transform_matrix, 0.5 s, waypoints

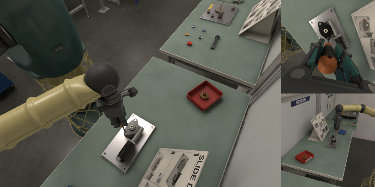R 698 -37 212, 1 0 -100, 81 -58 1, 30. Camera 960 -134 746, -44 36 -83, 71 70 -8
matrix: 0.582 0.813 0.006 0.698 0.813 -0.582 -0.004 -0.037 0.000 0.007 -1.000 0.212; gripper: 0.030

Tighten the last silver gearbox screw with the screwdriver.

matrix: 0.998 -0.056 0.003 0.698 -0.056 -0.998 -0.002 -0.036 0.003 0.002 -1.000 0.210; gripper: 0.021
